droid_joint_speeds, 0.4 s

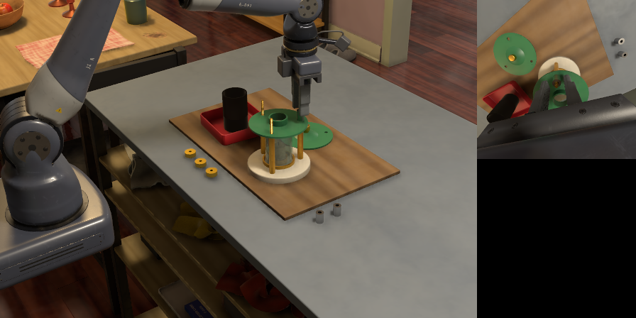R joints 16 42 62 0 76 0, 579 -151 152, -1 -1 -100, -28 -96 1, 28. Torso joints 528. Base. Camera -214 -1224 842, 44 73 -52, 85 -53 -4

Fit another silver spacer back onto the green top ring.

[0.16, -0.04, -0.14, 0.00, 0.18, -0.02, 0.75, 0.000, 0.000, 0.000, 0.000]
